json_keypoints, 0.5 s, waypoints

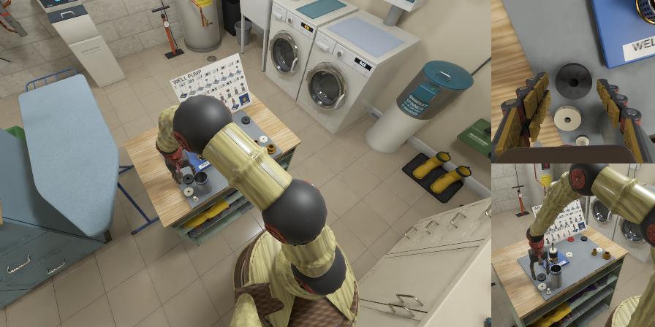R 515 386 855, 1 1 -100, 17 -99 0, 65. Camera 43 184 1732, 49 -10 -87, -19 -98 0
{"arm": {"points": [514.0, 384.9, 974.6, 507.8, 427.4, 854.8, 522.0, 343.7, 854.5]}}

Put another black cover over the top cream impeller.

{"arm": {"points": [514.8, 383.9, 954.6, 508.7, 426.6, 834.8, 522.9, 342.8, 834.4]}}
